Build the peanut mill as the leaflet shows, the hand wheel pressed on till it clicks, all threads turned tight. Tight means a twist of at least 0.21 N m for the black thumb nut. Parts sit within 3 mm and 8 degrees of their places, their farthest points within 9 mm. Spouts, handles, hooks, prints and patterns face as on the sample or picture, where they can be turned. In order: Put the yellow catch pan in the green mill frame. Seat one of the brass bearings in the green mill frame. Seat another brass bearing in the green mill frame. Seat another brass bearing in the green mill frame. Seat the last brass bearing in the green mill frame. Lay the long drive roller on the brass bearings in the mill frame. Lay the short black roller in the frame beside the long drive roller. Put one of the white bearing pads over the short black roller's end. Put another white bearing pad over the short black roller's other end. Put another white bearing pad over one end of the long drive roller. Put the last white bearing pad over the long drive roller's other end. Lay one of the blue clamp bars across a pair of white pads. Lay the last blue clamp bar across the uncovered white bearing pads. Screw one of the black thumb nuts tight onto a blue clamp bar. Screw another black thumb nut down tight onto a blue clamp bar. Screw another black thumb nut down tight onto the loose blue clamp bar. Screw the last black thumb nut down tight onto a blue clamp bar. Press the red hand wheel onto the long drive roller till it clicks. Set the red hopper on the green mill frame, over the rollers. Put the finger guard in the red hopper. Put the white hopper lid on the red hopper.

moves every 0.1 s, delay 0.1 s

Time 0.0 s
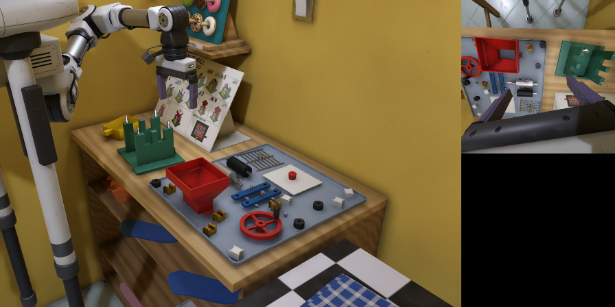C526 R465603544499600500422499563110e394557598

hold
B500498496
B499492485
B498485469
B497477453
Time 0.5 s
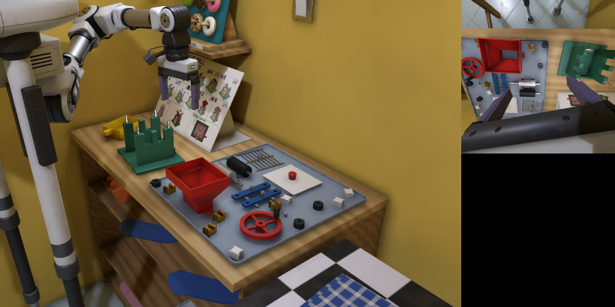C526 R468602540500600500424500565110e397557596

B497471441
B496467432
B496465428
B495465427
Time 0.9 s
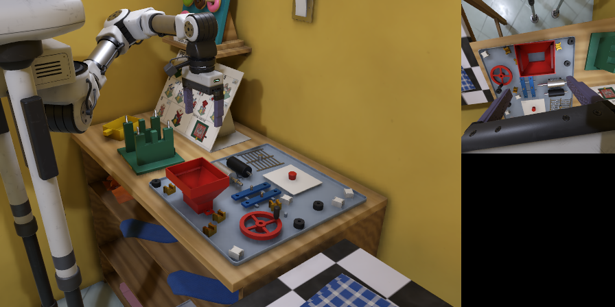C526 R487603510499600500436499577110e424557579

B495466431
B496470438
B497475449
B498482463
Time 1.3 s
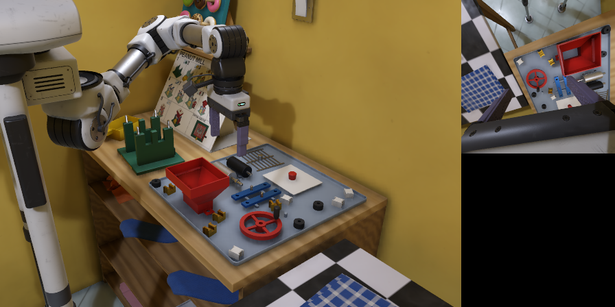C526 R501603473499600501452499588110e454557552

B499490479
hold
hold
hold
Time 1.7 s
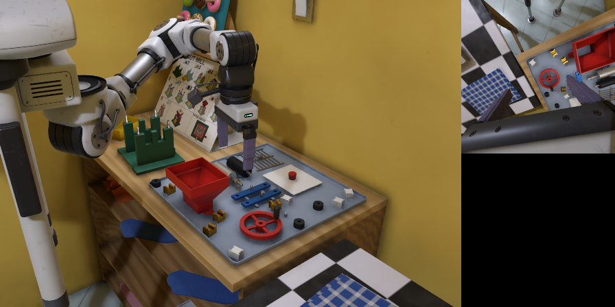C526 R504603462499600501457499590110e463557540

hold
hold
Re504506500
Re511520502
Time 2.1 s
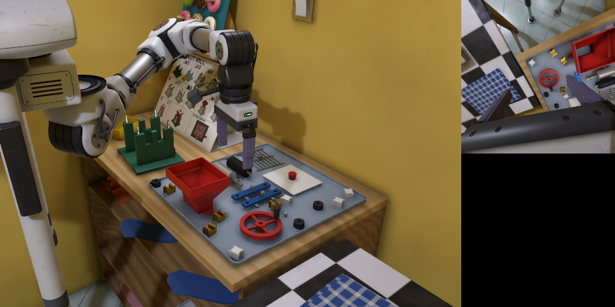C526 R504603462500600501456499590110e463557541

Re518532502
Re521537500
Re521537497
Re521537494
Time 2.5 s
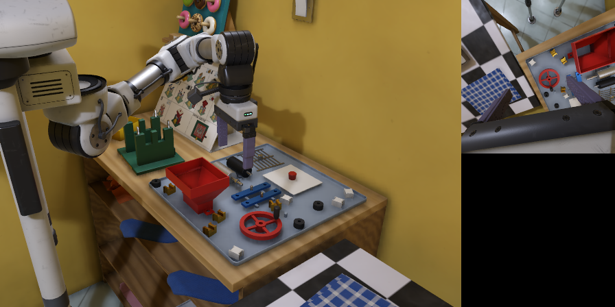C526 R504602462500600500456499590110e469568542

Re521536491
R499502505500497500460
R496506516501492500460e484500511
R492509530502485499460e457479525
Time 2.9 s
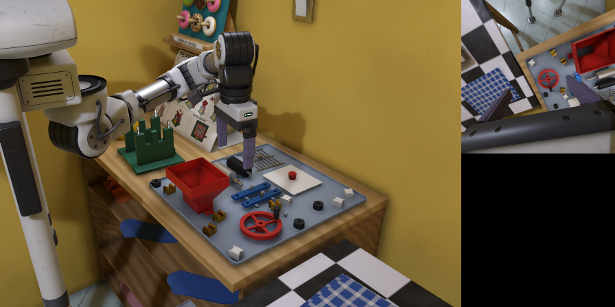C526 R504603464500600500454499589110e476581540

R489513542502479498500e441477530
R489516550502475498460e437492530
R488517553501474498460e441505523
R488517553501474498463e443512519
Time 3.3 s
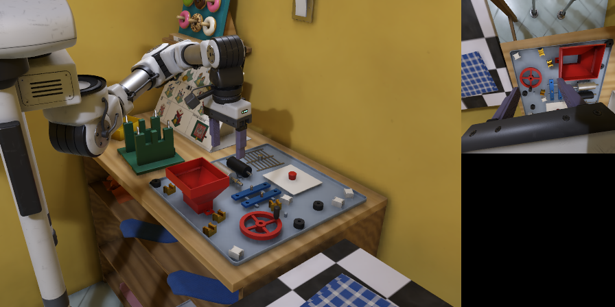C526 R500609481501600503429499571068e455575551

R488516553502473498500e444514516
R488516552502473497500
R487516552502473497500
R484515552501473497500
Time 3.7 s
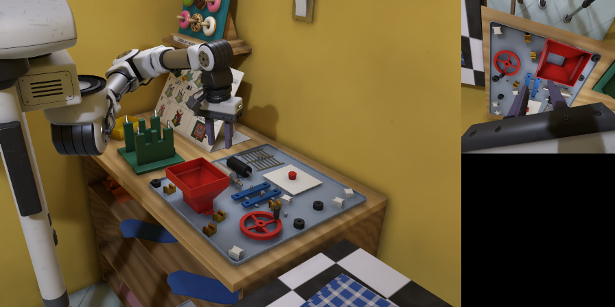C526 R495616503503600506408501540037e432581557

R480513551501473497500
R476511550501473496500
R472509548502472496500
R467506545501472496500
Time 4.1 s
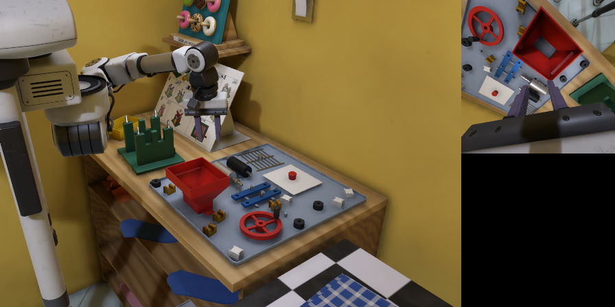C526 R486621523506599509400506502037e409587558

R464503542501473496500
R461501540501474495500
R459501539501474495500
R458500538500473495500e453515474
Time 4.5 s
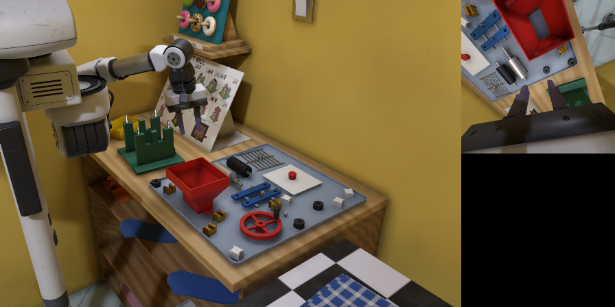C526 R471622540508599512407512464037e385592551

R459499538500474495500
R459499538500474495500
R458499538500474495500
R458500538500474495500
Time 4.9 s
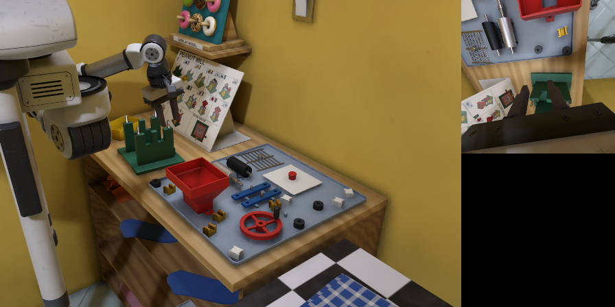C526 R454622556510598515428518433037e367597540

R459500538500474494500
R459499539500474494500e481519478
R458498539500474494500e495535486
R458500539499474494500e500541489
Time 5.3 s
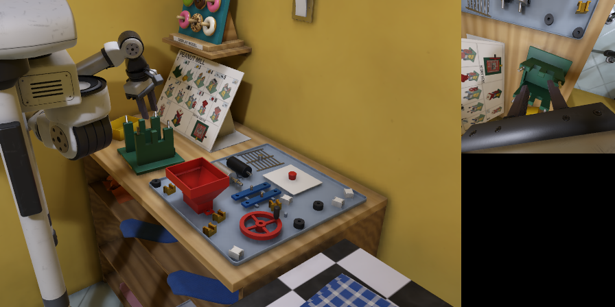C526 R437622572512597519459523412037e356603530

R458500538499474493500e505538492
R458499539499474493500e507530495
R458499539499475493500e505520496
R458500539499475493500e504513498
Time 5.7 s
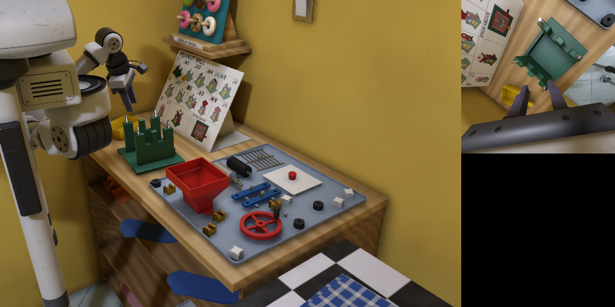C526 R420621587515596522496523403037e357618526

R458500539499474493500e501507498
R459503538499473492500
R460508538499471491500
R463518535498469489500
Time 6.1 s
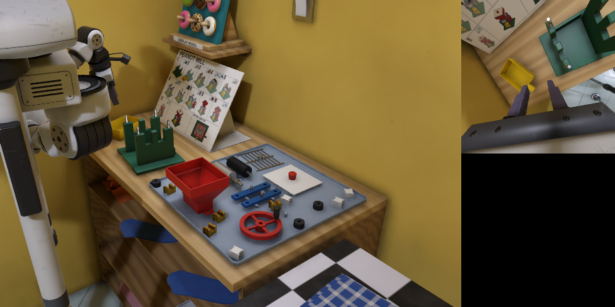C526 R403622603517595526534519408037e358621526

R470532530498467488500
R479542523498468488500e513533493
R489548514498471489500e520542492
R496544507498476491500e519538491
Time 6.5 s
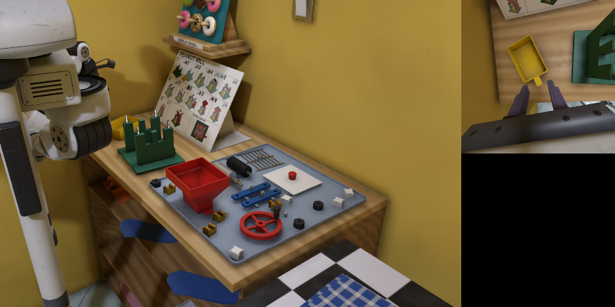C526 R391636614520593530573506432037e360628523

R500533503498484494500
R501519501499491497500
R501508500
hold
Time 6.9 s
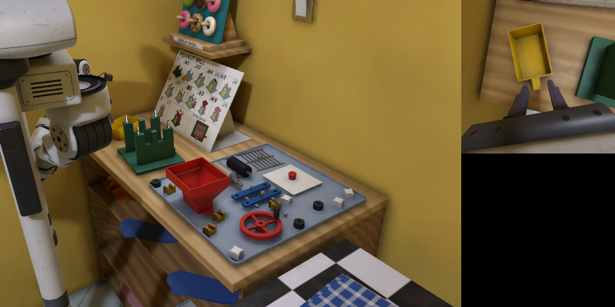C526 R391648615521593532586499449037e365639520

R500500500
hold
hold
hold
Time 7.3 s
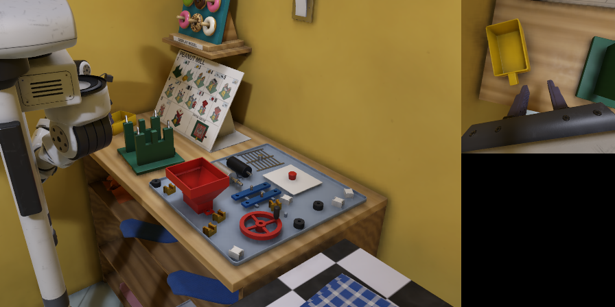C526 R391648615520593532586499449037e365640520

hold
R492500506
R484500513
R477500519500501500500
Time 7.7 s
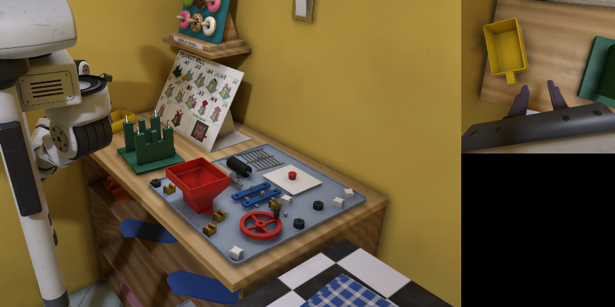C526 R389648617520593532586499449037e365639520

R476501521501502500500
R479501518
R486501512
R493500505500500501500
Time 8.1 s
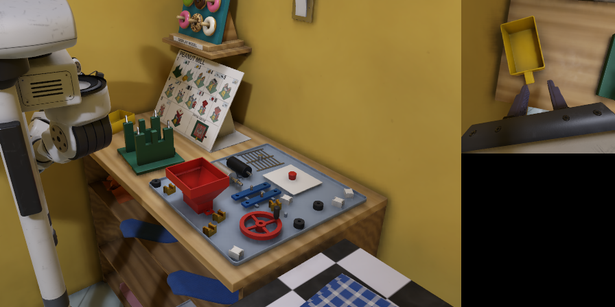C526 R380649624521592532585499447037e364633524

hold
hold
hold
hold
R498508507
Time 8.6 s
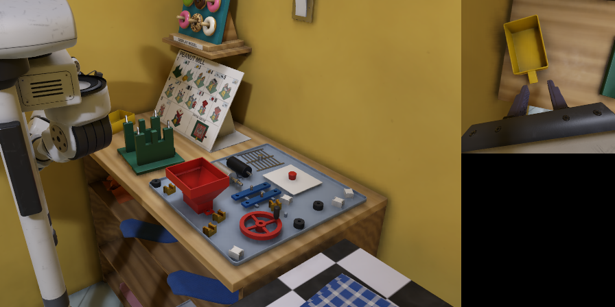C526 R379649625520593532585500447037e364632524

R497515513
R500522515
R503523512
R504521507
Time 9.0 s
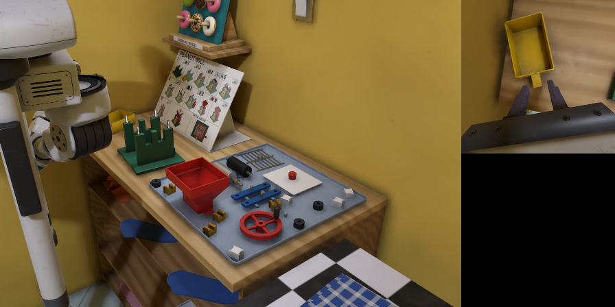C526 R378654629521593532585499447037e365632526

R503514504
R501507502
hold
hold
